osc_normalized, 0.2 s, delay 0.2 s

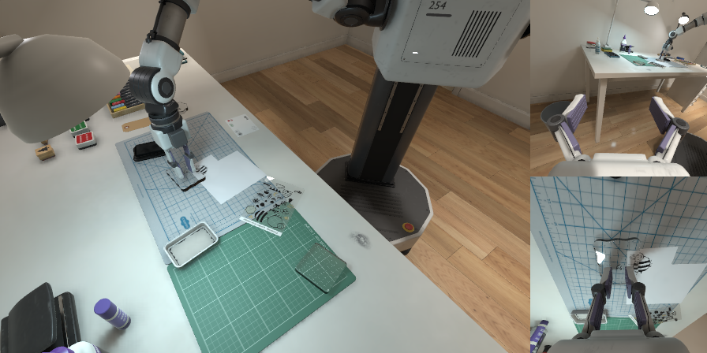R 499 -608 36, 9 11 -99, -80 60 0, 21. L 637 367 90, 34 -94 -7, -93 -34 14, 96. Camera 934 -298 532, -66 -15 -73, -21 98 -1

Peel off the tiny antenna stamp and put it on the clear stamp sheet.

[-0.003, 0.001, -0.004, 0.000, 0.000, 0.000, 0.57, 0.000, 0.000, 0.000, 0.000, 0.000, 0.000, -1.00]
